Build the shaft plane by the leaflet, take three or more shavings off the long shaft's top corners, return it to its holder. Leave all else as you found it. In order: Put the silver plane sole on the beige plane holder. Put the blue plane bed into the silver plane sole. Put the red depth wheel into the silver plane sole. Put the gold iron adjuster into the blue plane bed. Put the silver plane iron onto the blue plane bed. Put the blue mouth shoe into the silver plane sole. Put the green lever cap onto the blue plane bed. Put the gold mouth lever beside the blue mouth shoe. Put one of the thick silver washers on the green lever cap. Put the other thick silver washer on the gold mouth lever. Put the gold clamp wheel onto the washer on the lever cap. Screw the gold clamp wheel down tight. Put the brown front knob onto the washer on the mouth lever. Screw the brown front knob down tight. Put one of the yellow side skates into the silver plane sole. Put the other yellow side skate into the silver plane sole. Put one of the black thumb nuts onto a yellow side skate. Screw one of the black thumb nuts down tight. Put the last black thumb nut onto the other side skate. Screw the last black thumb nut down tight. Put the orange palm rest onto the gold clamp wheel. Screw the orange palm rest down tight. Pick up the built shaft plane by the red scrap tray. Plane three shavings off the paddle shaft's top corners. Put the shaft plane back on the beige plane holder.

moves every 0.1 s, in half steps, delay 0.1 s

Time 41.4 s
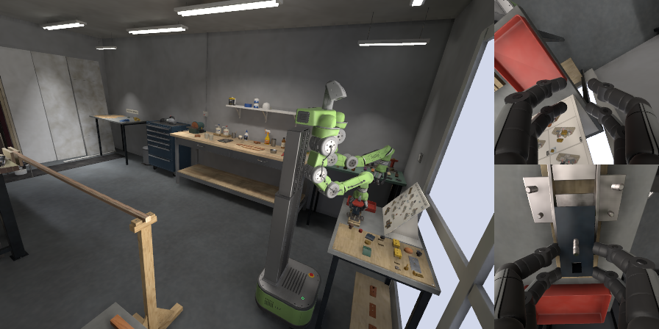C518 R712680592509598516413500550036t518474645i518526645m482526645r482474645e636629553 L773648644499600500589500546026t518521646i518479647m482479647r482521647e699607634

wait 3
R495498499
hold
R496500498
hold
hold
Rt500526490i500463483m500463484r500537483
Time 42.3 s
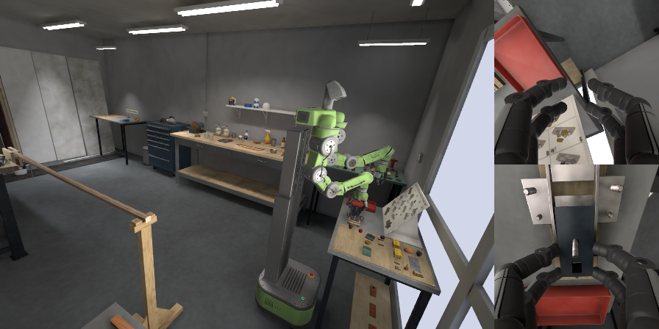C518 R712680592509598516413500550036t518474645i518526646m482526645r482474645e635630553 L772648644500600500589500546026t518521646i518479647m482479647r482521647e699607634

Rt500509498i500486497m500486497r500514497
Rt500499500i500500501m500500501r500500501
Rt500499500i500501500m500501500r500499500
Rt500499499i500501499m500501499r500499499
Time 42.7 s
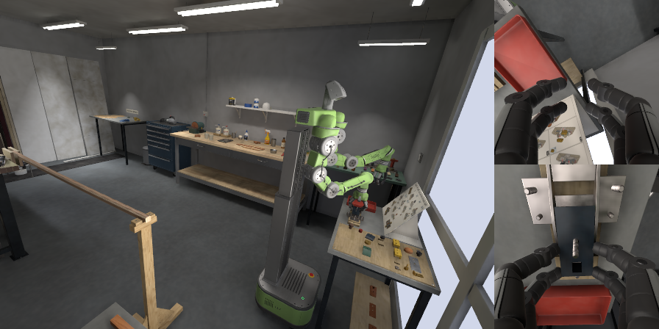C518 R712680592509598516413500550039t518473646i518527646m482528646r482473646e635630553 L773648644499600500589500546026t518521646i518479647m482479647r482521647e699607634

Rt500498500i500502499m500501499r500499499
Rt500495500i500505500m500505500r500495500
Rt500495501i500505501m500505501r500494501
R497500499i500504501
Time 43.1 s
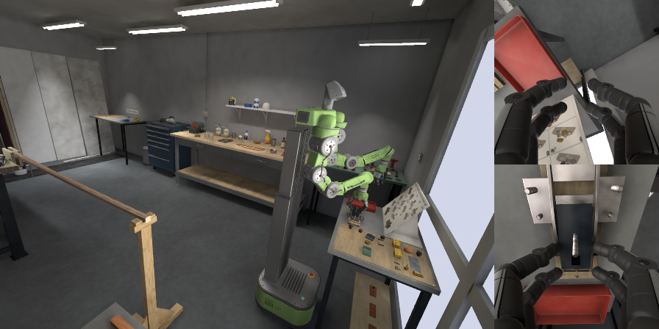C518 R712680592509598516413500550043t518470646i518530646m482529646r482471646e635629553 L772648644500600500589500546026t518521646i518479647m482479647r482521647e699607634

hold
Rm500501500
Ri500501500m500501500
Rt500499500
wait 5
R497494499
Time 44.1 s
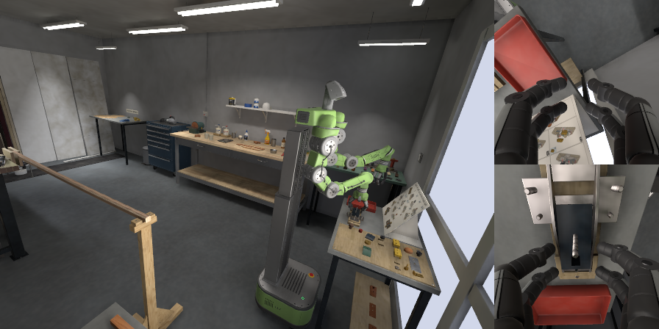C518 R712680592509598516413500550052t518466646i518534647m482534646r482467647e635630553 L772648644500600500589500546026t518521646i518479647m482479647r482521647e699607634

R497474499
R496454493500502500500
R489456465498510504500
R478472434495518507500
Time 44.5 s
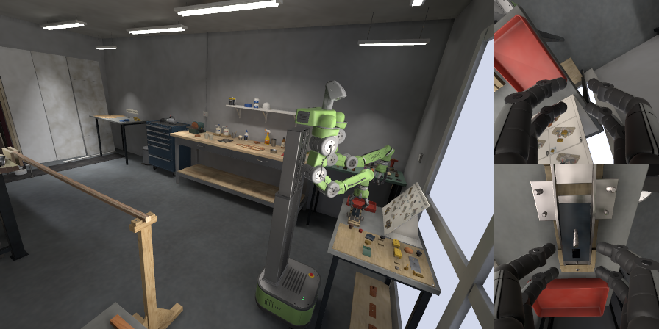C518 R712674590509598515414500551052t518466646i518534647m482534646r482467647e636628553 L773648644499600500589501546026t518521646i518479647m482479647r482521647e699607634

R472492415495524507500
R471506406492526507500
R470514404492526507500e471496477 Le503502501
R471514406493526508500
